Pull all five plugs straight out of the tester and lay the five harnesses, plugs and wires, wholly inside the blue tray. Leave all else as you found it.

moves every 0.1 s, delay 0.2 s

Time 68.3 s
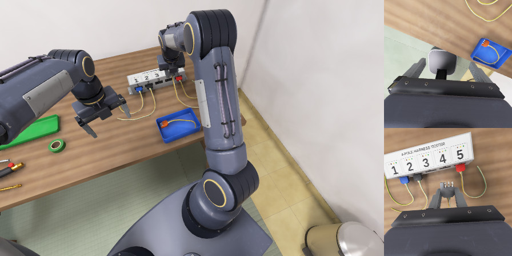C557 R476644418490595530597502524032e509553338 L435623331500600500576500565110e432541256 E460557

R500447496504507503500
R500448496504507503500
R500447496505508503500
R502450492505509504500
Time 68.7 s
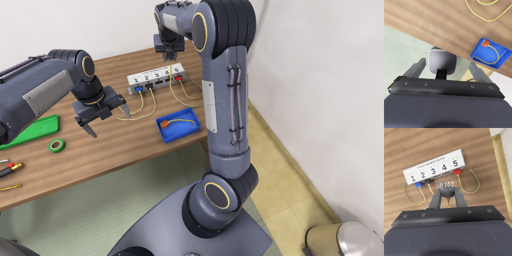C557 R476621417489592537599506514032e514544328 L435623331500600500576500565110e432541256 E460557

R503452485506511506500
R506462477507512507500
R508474469508513508500
R509487465508513509500
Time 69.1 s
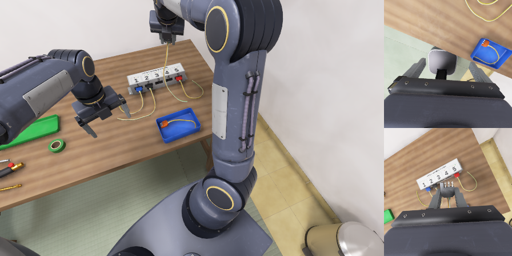C557 R477599413489588546599513500032e519538318 L435623331500600500576500565110e432541256 E460557

R509495462507513509500
R509500463506512509500
R508502468505511508500
R505502478504507506500
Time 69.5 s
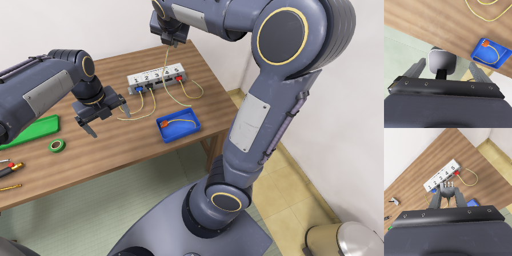C557 R481594398488581558595526484032e535533305 L434623331500600500576500565110e432541256 E460557

R501501490502503503500
R500501496
hold
hold
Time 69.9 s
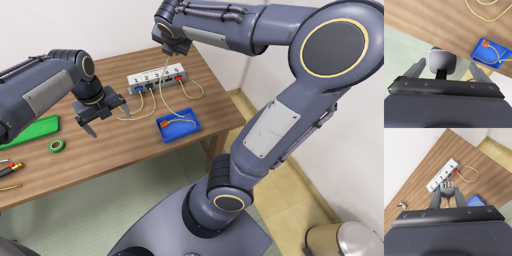C557 R483594391487577563591534477032e546535301 L434623331500600500576500565110e431541256 E460557

hold
hold
hold
R500501498
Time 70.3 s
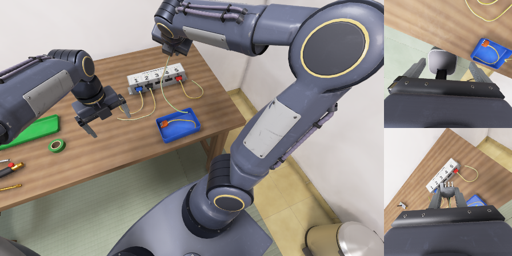C557 R483595391487577563591534477032e546535301 L434623331500600500576500565110e431541256 E460557

hold
R500500498
hold
hold
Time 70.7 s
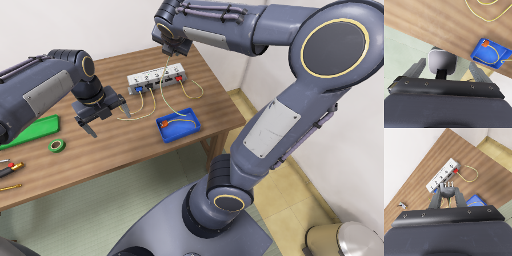C557 R483595391487577563591534477032e546535300 L434623331500600500576500565110e431541256 E460557

hold
hold
hold
hold
